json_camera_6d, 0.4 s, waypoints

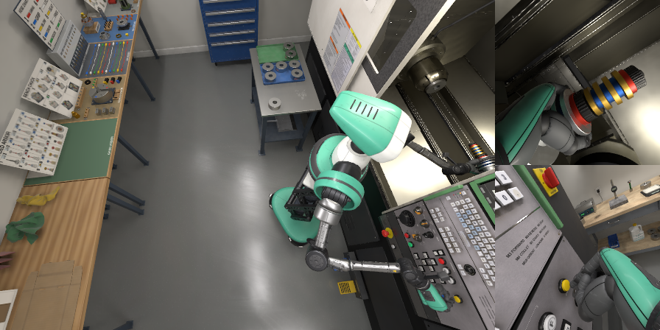R 797 525 808, 92 19 35, -2 91 -42, 0, tips 21 44 80, 18 47 124, 6 44 75, -10 40 66, -23 38 60. L 1355 -31 1146, 77 -42 -48, -62 -31 -72, 52, tips 18 -19 123, 22 -89 125, 4 -82 125, -11 -87 121, -27 -90 108. Base. Camera 1361, -2 -43 -90
{"right": {"position": [0.797, 0.525, 0.808], "rotation": [0.398, -0.376, -0.837, -0.022, 0.908, -0.419], "gripper": 0.000, "thumb": [0.021, 0.044, 0.080], "index": [0.018, 0.047, 0.124], "middle": [0.006, 0.044, 0.075], "ring": [-0.010, 0.040, 0.066], "little": [-0.023, 0.038, 0.060]}, "left": {"position": [1.355, -0.031, 1.146], "rotation": [-0.152, -0.851, 0.502, -0.618, -0.315, -0.720], "gripper": 0.052, "thumb": [0.018, -0.019, 0.123], "index": [0.022, -0.089, 0.125], "middle": [0.004, -0.082, 0.125], "ring": [-0.011, -0.087, 0.121], "little": [-0.027, -0.090, 0.108]}, "base": [0.000, 0.000, 0.000]}

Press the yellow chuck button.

{"right": {"position": [0.793, 0.528, 0.807], "rotation": [0.395, -0.374, -0.839, -0.022, 0.909, -0.416], "gripper": 0.000, "thumb": [0.021, 0.044, 0.081], "index": [0.017, 0.048, 0.125], "middle": [0.006, 0.043, 0.075], "ring": [-0.010, 0.040, 0.066], "little": [-0.022, 0.038, 0.060]}, "left": {"position": [1.353, -0.029, 1.134], "rotation": [-0.145, -0.842, 0.520, -0.615, -0.335, -0.714], "gripper": 0.037, "thumb": [0.017, -0.046, 0.117], "index": [0.021, -0.072, 0.125], "middle": [0.004, -0.081, 0.124], "ring": [-0.012, -0.082, 0.122], "little": [-0.028, -0.087, 0.109]}, "base": [0.000, 0.000, 0.000]}
